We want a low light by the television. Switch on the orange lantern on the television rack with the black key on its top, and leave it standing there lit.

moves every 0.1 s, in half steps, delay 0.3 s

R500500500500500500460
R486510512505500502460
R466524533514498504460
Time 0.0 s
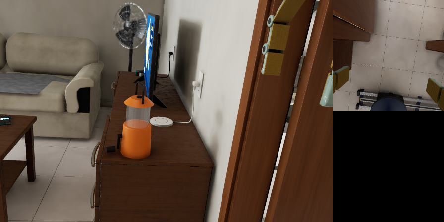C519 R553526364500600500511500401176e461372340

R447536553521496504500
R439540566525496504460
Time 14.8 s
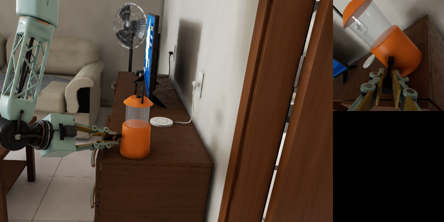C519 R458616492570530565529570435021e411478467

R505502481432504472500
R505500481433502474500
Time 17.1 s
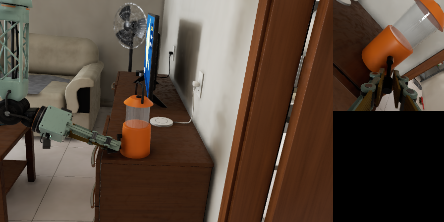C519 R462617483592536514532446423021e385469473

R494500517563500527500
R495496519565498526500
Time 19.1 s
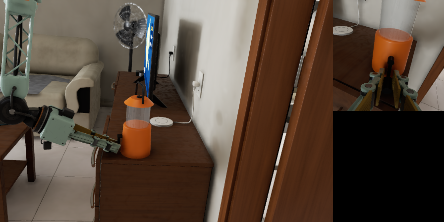C519 R461619486584544532540491409021e393464470

R504486486437500473500
R502484487436500472500
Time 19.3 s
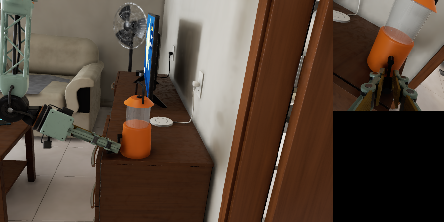C519 R462618484588541522537466414021e389465471

R503486489444500474500
R499496498488500491500
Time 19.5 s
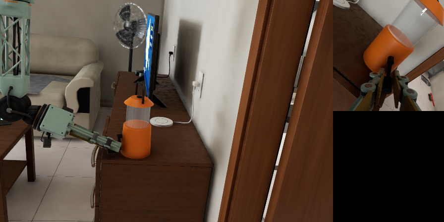C519 R463617483592537512532444424021e385468473

R495508507537498513500
R494512510560496526500
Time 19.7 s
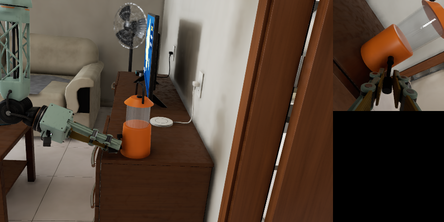C519 R463616481595530504526425439021e382472474

R493510513564498528500
R494508515562502529500
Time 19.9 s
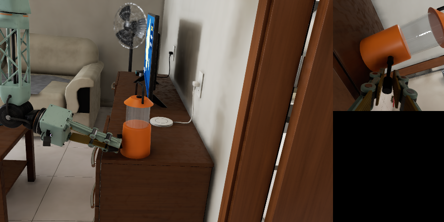C519 R463615481597525501522419446021e381476474

R494506515560502529500
R494504517560500529500
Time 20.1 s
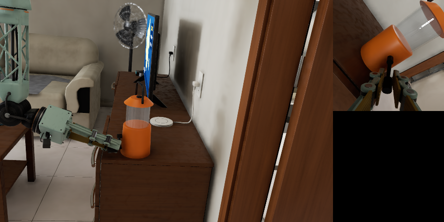C519 R463617482594532510529435430021e383471473

R494502517561498528500
R494498517563498527500
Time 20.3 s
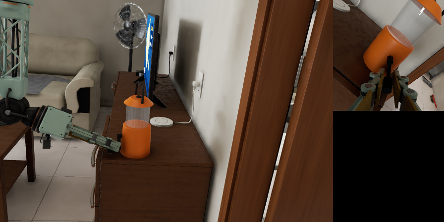C519 R462618484591538518535457417021e386467472

R494496517565500526500
R495494519565500526500
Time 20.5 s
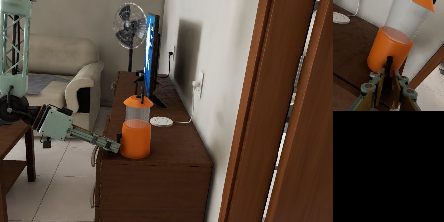C519 R461619485586543527538480410021e390465471

R495492519567498526500
R494488517573498528500
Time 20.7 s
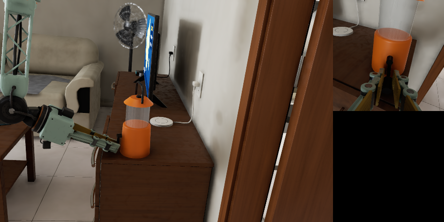C519 R460619487582544537539505408021e395464470

R495484516576498529500
R497482515578498529500
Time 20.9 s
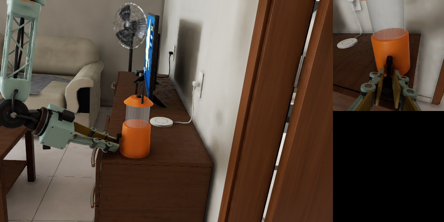C519 R460618489578542547536531412021e399466469

hold
R503504496484498488500
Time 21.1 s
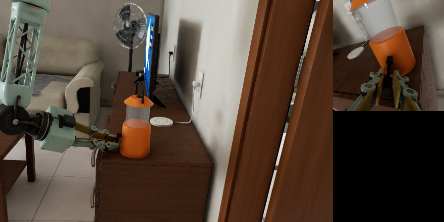C519 R459617491573537557531556423021e405471468

R507510487439500470500
R509510483425502469500
